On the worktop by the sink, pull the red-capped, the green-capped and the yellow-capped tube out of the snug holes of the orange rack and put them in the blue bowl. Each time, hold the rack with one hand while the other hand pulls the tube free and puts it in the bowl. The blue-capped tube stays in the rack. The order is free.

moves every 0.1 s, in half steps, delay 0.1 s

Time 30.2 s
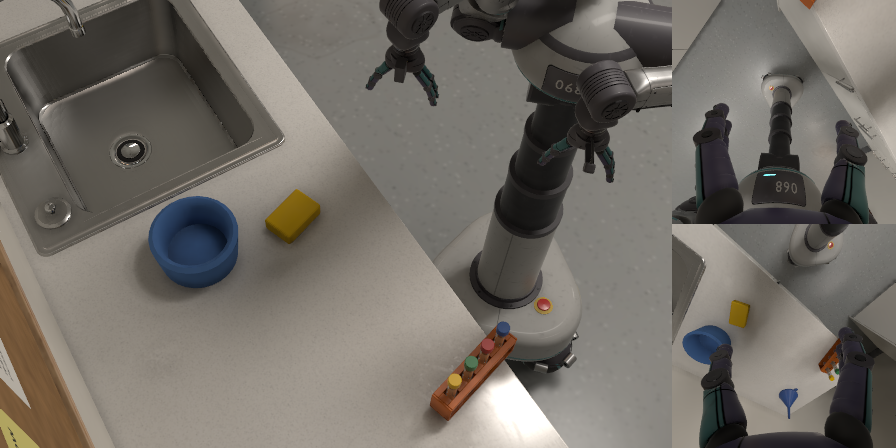C559 R525761463500600500597500475083t500450596i508549597m492549597e570722496 L589770434500600500403500525084t500550596i508451597m492451597e640739452

hold
R501502498498498499500t500504500i500496500m500496500 L496504500501500503500t500496500i500504500m500504500
R503508493496492500500t500507500i500493500m500493500 L491510501501498507500t500493500i500507500m500507500
R507516483492484499500t500510500i500490500m500490500 L480522500500496515500t500490500i500510500m500510500
R511524474488476497500t500510500i500490500m500490500 L468536497499496522500t500490500i500510500m500510500
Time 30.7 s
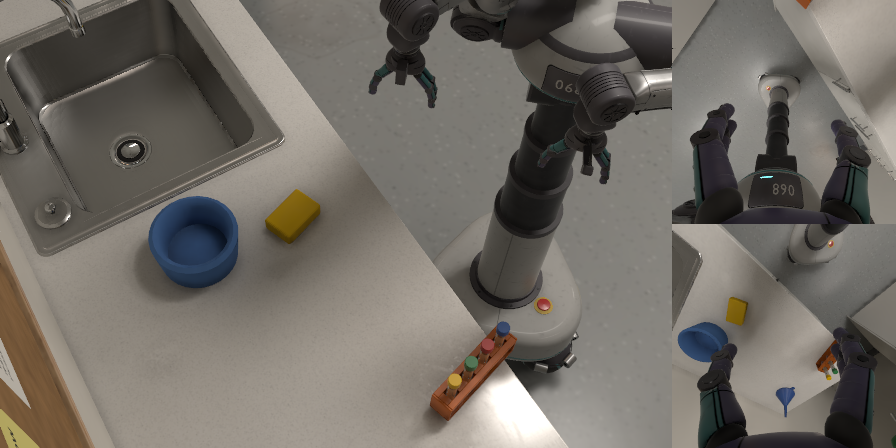C559 R526763461501600497598499481073t500457596i508542597m492542597e570722497 L586772434494600500403494523074t500543596i508458597m492458597e641740451

R511528470484470497500t500509500i500490500m500490500 L462546497501496529500t500491500i500511500m500511500
R512532468482468497500t500507500i500489500m500489500 L457550499502494531500t500493500i500511500m500511500
R512532466481468498500t500506500i500489500m500489500 L455550498504494532500t500494500i500511500m500511500
R512532466480468500500t500505500i500490500m500490500 L455552498504494532500t500495500i500509500m500509500
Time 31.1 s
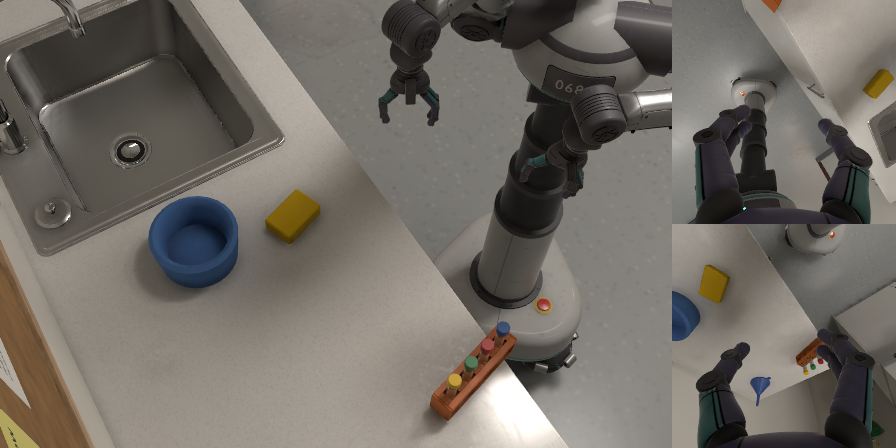C559 R529770454505599485600496504051t500467597i508529597m492529597e568721498 L577783434473596501406473520051t500533596i508471597m492471597e643746446

R512532468482468501500t500506500i500496500m500496500 L455552498502494531500t500494500i500505500m500505500
R512532468482468501500t500507500i500497500m500497500e472494510 L455552498504494532500t500493500i500503500m500503500
R512532466480468502500t500500499i500496499m500496499e468496508 L457550499504494532500t500500499i500503499m500503499
R512532466479470504500t500510498i500488497m500488497 L460548498503494529500t500490499i500512498m500512498
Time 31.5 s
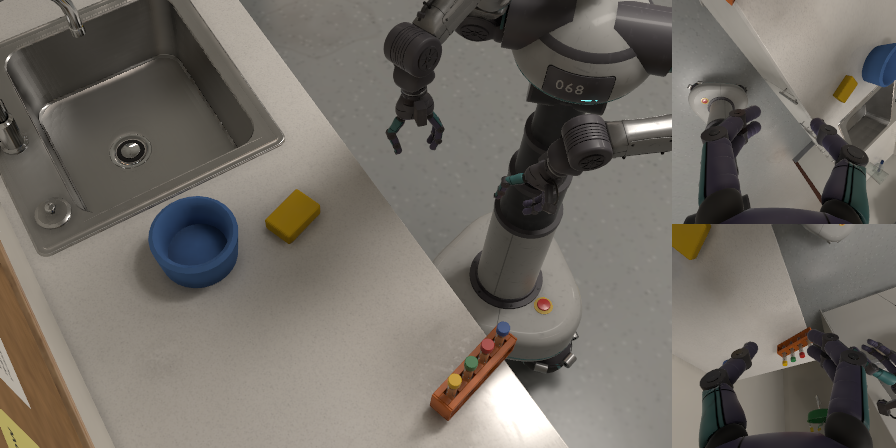C559 R531777447509596473596499529039t500473596i508523597m492523597e562721499 L567794433451587502414451514040t500527596i508477597m492477597e643753443

R512532468481470505500t500502500i500499500m500499500 L468538497502496525500t500500499i500501500m500501500
R512532468481470505500t500504500i500499500m500499500 L478526499501498518500t500498500
R512534466480470507500t500499500i500505501m500505501e454502500 L487514501501498509500t500500501
R512534466479470508500e441506505 L496506500t500499500
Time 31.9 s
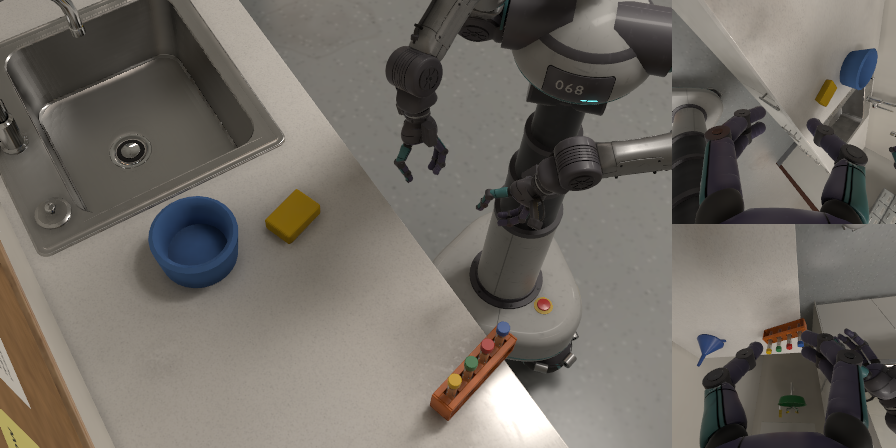C559 R534784439513591461587509549031t500477596i508520596m492520596e555721499 L561800433440580501421440512035t500525596i508479597m492479597e642758441

R512534468479472508500e430512505 Lt500499500
R512532468477472508500e427518503 Li500499500m500499500
R512532466476472509500e429524498
R512532466477472512500e434530491
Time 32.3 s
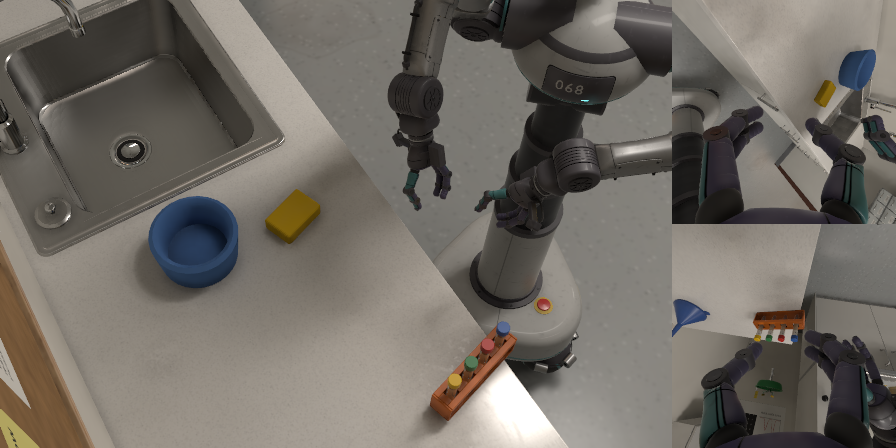C559 R537791432517585450574523564035t500476596i508522597m492522597e540725499 L561800433439580501421440512035t500524596i508478597m492478597e642758441

R512532466477474512500e443534486
R512532466477474512500e449538482
R512532466477474514500e457540479
R512532468477476514500
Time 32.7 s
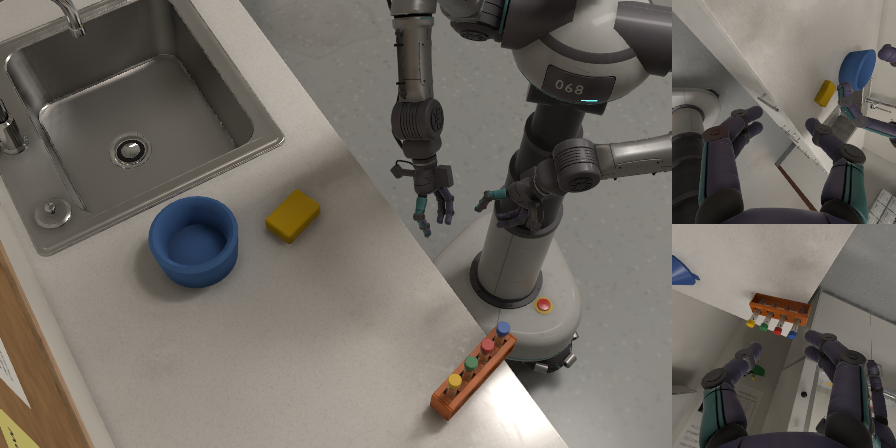C559 R539798424520577439557541571035t500476596i508522597m492522597e529733495 L561800433440580501421440512035t500524596i508477597m492477597e642758441

R512534468477476514500
R512534466476476516500
R512532466476478516500
R512532466475478518500
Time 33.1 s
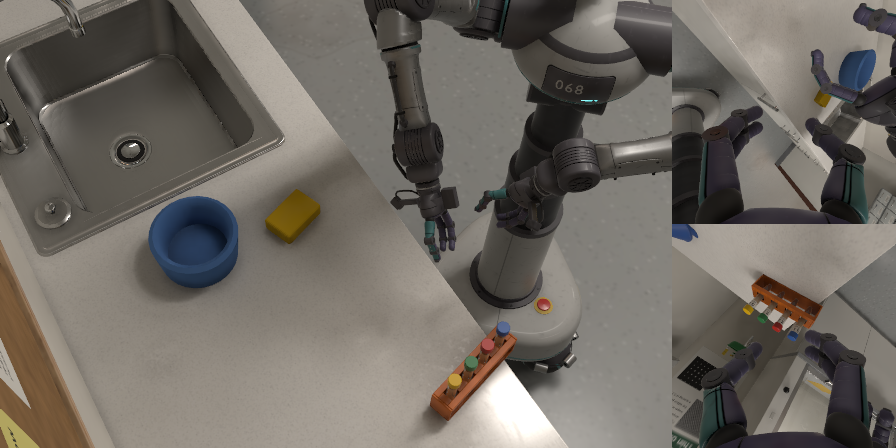C559 R542805416523568430539559571035t500476596i508522597m492522597e523742489 L561800433440580501421440512035t500524596i508477597m492477597e642758441

R512534466475480518500
R512534466475480518500
R512532466474480519500
R512532468476482520500
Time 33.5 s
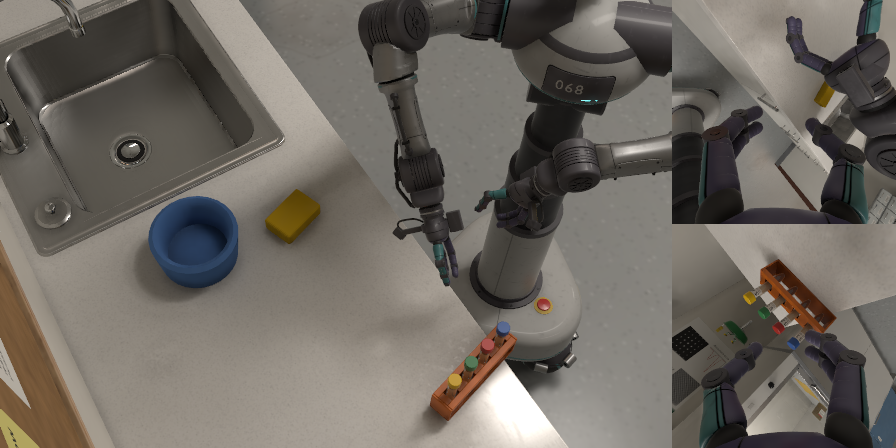C559 R545812409526557422519576562035t500476596i508522597m492522597e523751482 L561800433440580501421440512035t500524596i508477597m492477597e642758441

R512532468476484520500
R512534466473484521500
R512534466473484521500
R512532468476486520500
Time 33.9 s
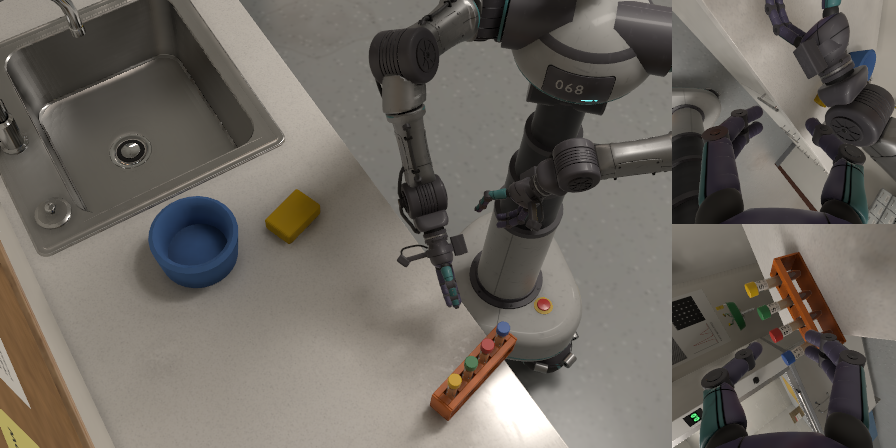C559 R547819401528546416499588548035t500476596i508522597m492522597e528758474 L561800433440580501421440512035t500524596i508477597m492477597e642758441

R509526473480488517500
R508518482486492513500
R504510491492496508500
hold
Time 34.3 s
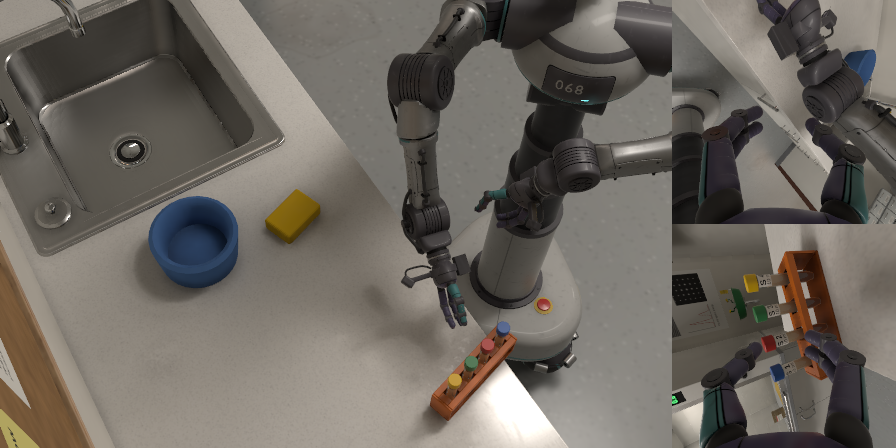C559 R549824397529539413487592537035t500476596i508522597m492522597e533763469 L562800433440580501421440512035t500524596i508477597m492477597e642758441

hold
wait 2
R500500500 L499500502
R500510500e505510498 L499510502e500512500
R502528501e505526498 L500528500e500528500
